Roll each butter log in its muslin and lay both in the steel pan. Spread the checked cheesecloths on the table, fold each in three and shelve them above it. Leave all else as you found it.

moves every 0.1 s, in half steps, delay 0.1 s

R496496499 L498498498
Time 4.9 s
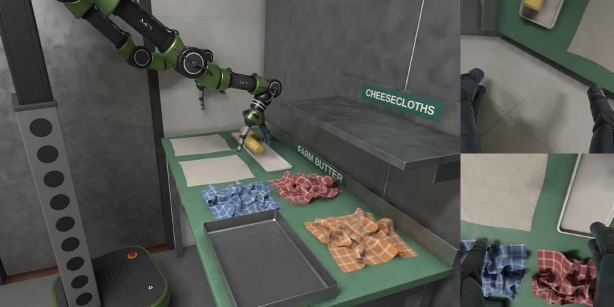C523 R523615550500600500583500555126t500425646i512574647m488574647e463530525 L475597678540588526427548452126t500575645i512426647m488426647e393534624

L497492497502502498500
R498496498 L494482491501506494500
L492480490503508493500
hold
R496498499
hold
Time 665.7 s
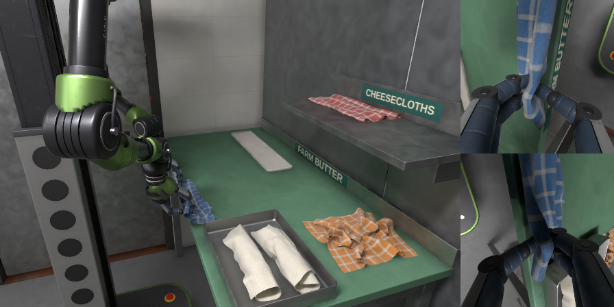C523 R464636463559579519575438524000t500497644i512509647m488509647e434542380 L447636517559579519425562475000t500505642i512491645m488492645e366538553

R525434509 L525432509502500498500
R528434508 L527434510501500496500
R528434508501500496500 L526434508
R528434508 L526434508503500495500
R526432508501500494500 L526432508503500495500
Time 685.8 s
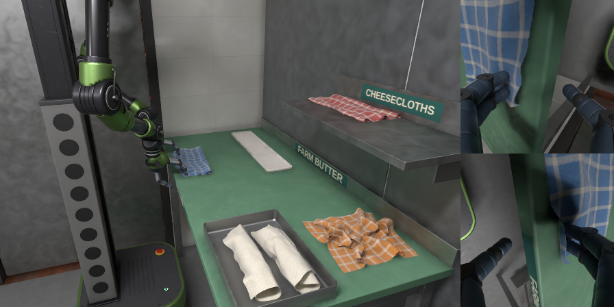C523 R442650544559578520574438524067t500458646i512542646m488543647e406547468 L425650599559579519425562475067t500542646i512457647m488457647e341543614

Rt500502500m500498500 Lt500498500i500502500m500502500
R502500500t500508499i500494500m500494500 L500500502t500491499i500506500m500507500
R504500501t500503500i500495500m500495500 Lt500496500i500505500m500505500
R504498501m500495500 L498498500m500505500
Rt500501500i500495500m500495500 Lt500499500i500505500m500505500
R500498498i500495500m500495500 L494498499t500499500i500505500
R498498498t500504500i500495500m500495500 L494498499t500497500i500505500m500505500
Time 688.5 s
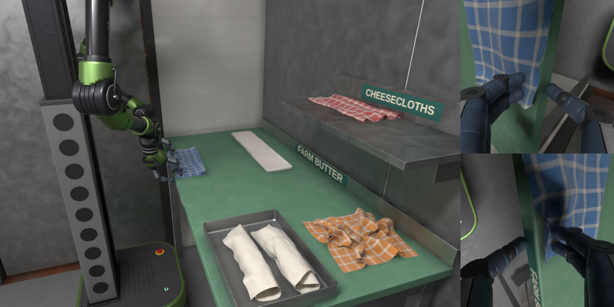C523 R440647543559578520575438524028t500480645i512525647m488525647e407546466 L422647598559579519425562475025t500518644i512476646m488476646e339541618

Rt500507497i500489497m500491498 Li500504500m500504500
Rt500498501i500496500m500497500 Lt500500501i500505500m500505500
R497502497t500497501i500500501m500500501 L498502500t500496499i500503499m500504499
Rt500501500i500497499m500497499 Lt500497500i500504500m500504500
R497502497t500504499i500495499m500495499 L496502499t500496499i500504499m500505499
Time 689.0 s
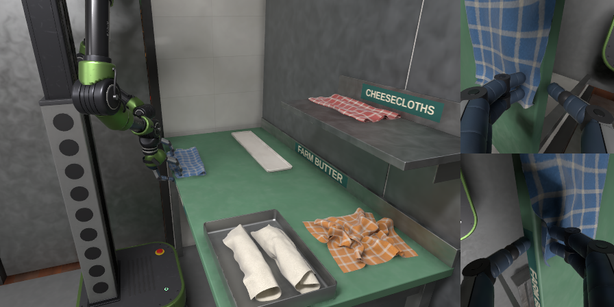C523 R439647543559578520574438524025t500482644i512523647m488524647e407546466 L422647598559579519425562475026t500521646i512477647m488477647e339541618

R497500497t500505498i500494498 L496500499t500492497i500509498m500509498
Rt500499501i500495500m500496500 L496500499t500499500i500506499m500507499
R495500497t500499502m500496500 L496500499t500499501m500503500
Rt500499502i500496500m500496500 L496500499t500503502i500505500m500500499
R495498497t500502501i500494500m500495500 L496500499i500505500m500500499
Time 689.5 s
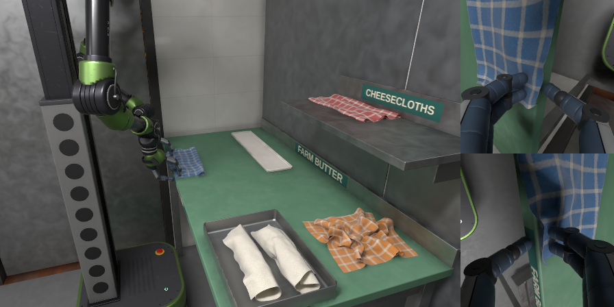C523 R439647543559578520575438524021t500484644i512522647m488522647e407546465 L422647598559579519425562475019t500516645i512480647m488479647e339541619

Rm500495500 L496498499t500502500i500506500
R496498499t500503500i500494499m500494499 L496498499t500498499i500503499
R496498499i500493499m500494499 L496498499t500492497i500507497m500505499
Rt500503500i500493499m500494499 L496498499t500497500i500506499m500502500
R498498498i500493499m500494500 L496498499t500497501m500504501
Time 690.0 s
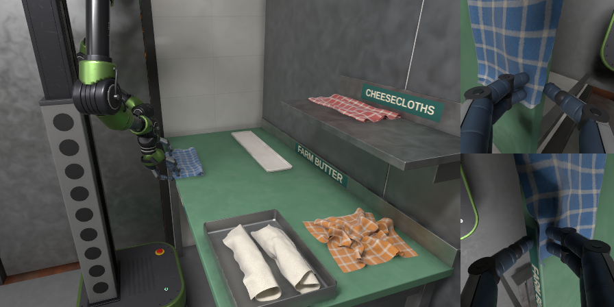C523 R438646543559579519575438525014t500487645i512518647m488518647e408545464 L421646598558579519425561475017t500515645i512482647m488480646e338540620

R497500497t500505500i500493499m500495500 L496498499t500498501i500504500m500503501
R495500497t500505500i500493499m500494500 L496498499t500496501i500506500m500504501
R495500497t500505500i500493499m500493499 L496498499t500495500m500505500
Rt500505500i500493499m500493499 Lt500495500i500507499m500506500
Rt500505500i500493499m500492499 Lt500494500i500508499m500506500
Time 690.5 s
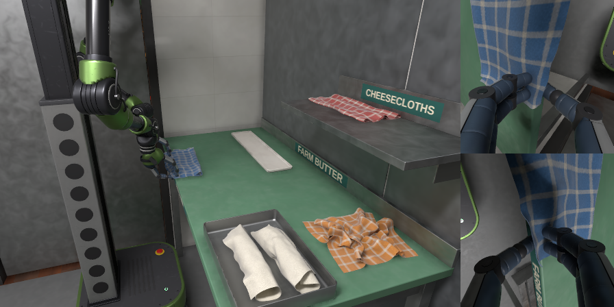C523 R437645543559578519575438524004t500493645i512514648m488514648e408545464 L420646598558579519425561475007t500510646i512485648m488485647e338540621

Rt500505500i500493499m500497499 L500500498500500500500t500495500i500508499m500506500
Rt500505497i500492497m500492497 Lt500495500i500503499m500507499
Rt500506497i500491497m500491497 L500504500t500499500m500508499
Lt500494497i500507497m500507497
Lt500493496i500508497m500508496
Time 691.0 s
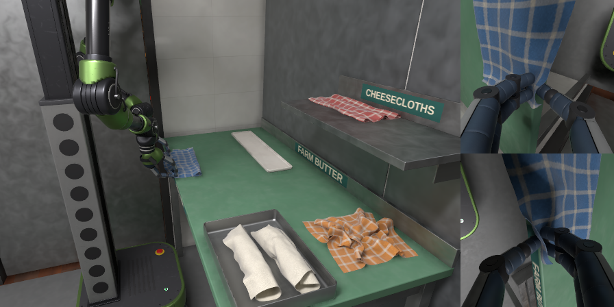C523 R437645543559578520574438524000t500497645i512512648m488511647e408545463 L420645597559579519425562475000t500505646i512489647m488488648e338540622

hold
hold
Lm500507498
Lt500495498
hold
hold
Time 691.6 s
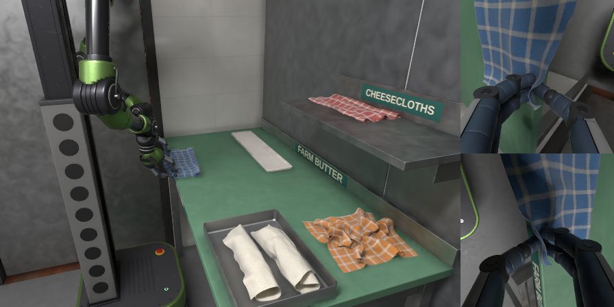C523 R437645543559578520574438524000t500497645i512512648m488511647e408545463 L420645597559579519425562475000t500503645i512490647m488490647e338540622

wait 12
R504490499 L504490501
R509476502 L509474504
R520454506 L520452506
R529436510 L531436509
R538428512500502498500t500505498 L538430512500500498500t500494497i500506498
R544428515t500506497i500494497m500494497 L544430515t500493497m500506498
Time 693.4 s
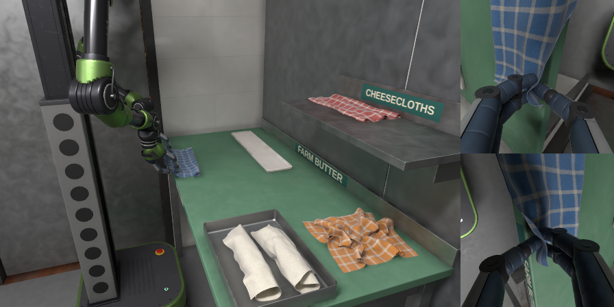C523 R440639543558579519575439525000t500497645i512509647m488509647e406544462 L422639598558579519425561475000t500503645i512492647m488491647e335539619

R551432515t500507497i500493497 L549432516502500498500t500492496i500507497m500507497
R553432517500500498500t500508496m500493497 L553432517i500508497m500508497
R553432517501500496500t500509496i500492497m500492497 L551432517502500498500t500491496
R551430517t500509495i500491496 L549430518501500496500t500490495i500509496m500509496
R549430516503500493500t500510495m500491496 L547428516503500493500t500489495m500509496
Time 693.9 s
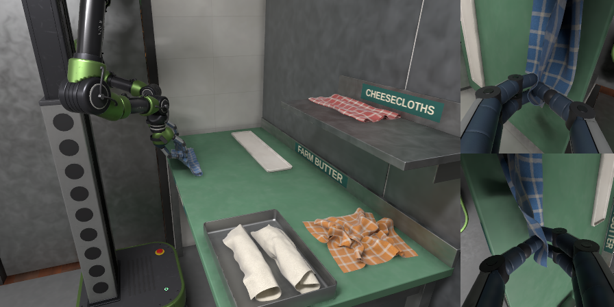C523 R450624547559578519574438524000t500498645i512509647m488508646e399544464 L432624602559578519426562476000t500503645i512492647m488492647e333539610

R544428515502500491500t500511495i500490496 L544428515504500491500t500488494i500510496m500510496
R542428513504500489500t500511494m500490496 L542428513504500489500i500511496
R540426514503500487500t500512493i500489495 L540426514504498489500t500487493i500511495m500511495
R540424512503500487500t500513493m500489495 L538424514504498489500i500512495
R538424512501500487500i500488495m500488495 L538424512506500488500t500486492m500512494
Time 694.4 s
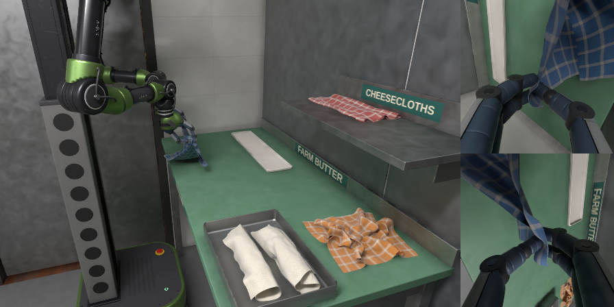C523 R460608550564574521571433523000t500498644i512508647m488508646e396545467 L442608605564574520430567477000t500503645i512492647m488492647e334540606

R536424513504502489500t500514492i500487494 L536424513506500488500t500485491i500513494
R536424513504502489500t500515492m500487494 L535424511504500489500t500484491m500513494
R533422511503500487500t500516491i500486494 L533422511503500487500i500514494
R531420509505500485500m500486494 L531420509505500487500t500483491m500514494
R526420508505500485500t500517490i500485493m500486493 L526420508507500484500t500483490i500515493m500515493
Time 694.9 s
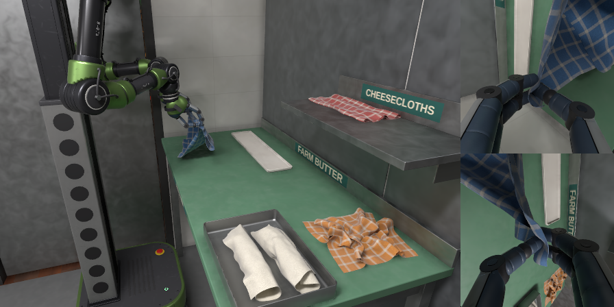C523 R468592553569568523565427521000t500498644i512508646m488507646e396546470 L450592608570568522435573479000t500502645i512493646m488493646e336541605

R525418509505500485500m500485493 L525418509507500484500t500482489
R524418507504500483500t500518489i500484493 L525418509504500483500t500481489i500516493m500516493
R525418509504500483500 L525418509504498483500
R526420508504502483500 L526420508505498485500
R529422510507500484500 L530422508505500485500
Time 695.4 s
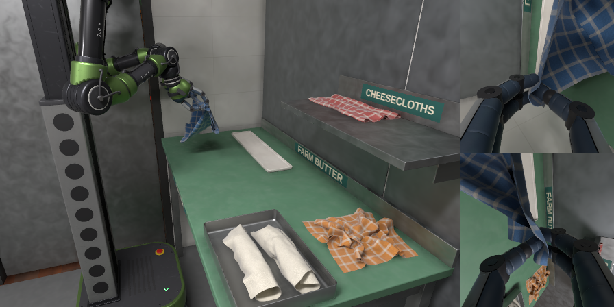C523 R474574554577559525556419519000t500499644i512507646m488507646e398547472 L456574610577559525444581482000t500502645i512494646m488493646e338542604

R533424511505500485500 L533422511505500485500i500515492
R538424512505500485500 L536426513505500485500
R540426514505502485500 L540426514507500484500
R542428513505502487500 L542428513505500487500
R544428515505500485500 L544428515505500487500
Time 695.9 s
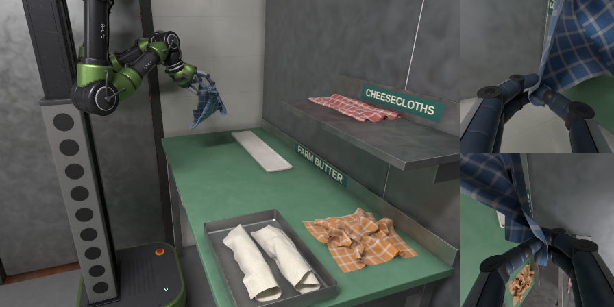C523 R481557557583549527547413515000t500498644i512507646m488507646e401549478 L463557612583549527454587484000t500502645i512494646m488493646e344545603

R546432514505500485500 L546432514505500487500
R540442514503500487500 L542442513505500487500
R531456509502500491500 L533456511504500489500
R517472504 L518472506
R509486502501500496500
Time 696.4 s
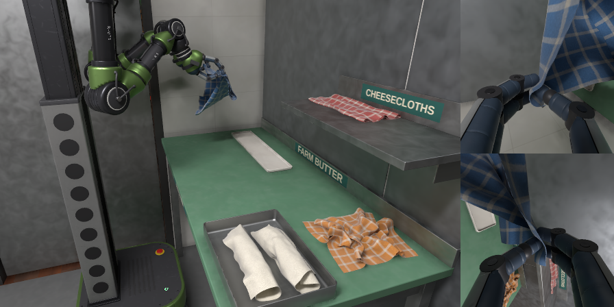C523 R490544560587540528538409513000t500498644i512507646m488506646e406551487 L473544615587540528462592487000t500502645i512494646m488494646e356549602

hold
hold
hold
hold
R498500498
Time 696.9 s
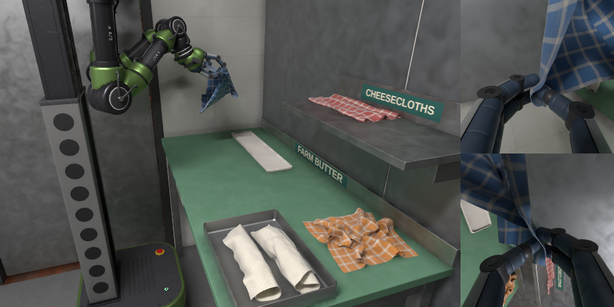C523 R491542560588539528537408512000t500498644i512507646m488506646e406551488 L474542615588539528463592488000t500502645i512494646m488494646e357549602

hold
hold
hold
hold
hold
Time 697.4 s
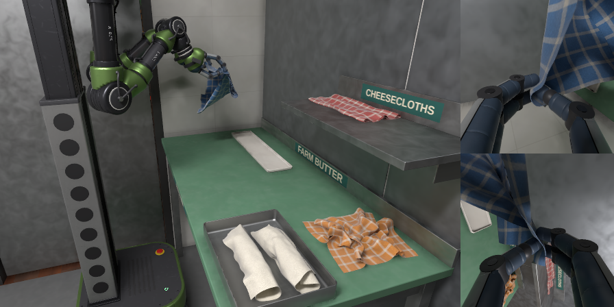C523 R491542560588539528537408512000t500498644i512507646m488506646e406551488 L474542615588539528463592488000t500502645i512494646m488494646e357549602

hold
hold
hold
hold
hold
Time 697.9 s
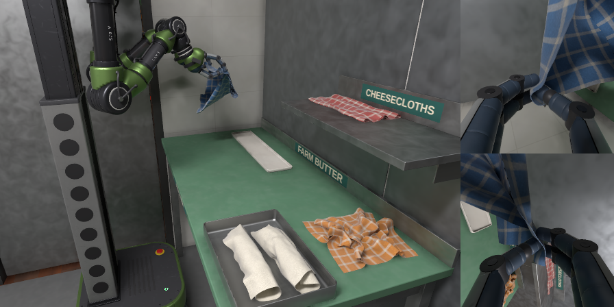C523 R491542560588539528537408513000t500498644i512507646m488506646e406551488 L474542615588539528463592488000t500502645i512494646m488494646e357549602

hold
hold
hold
hold
hold
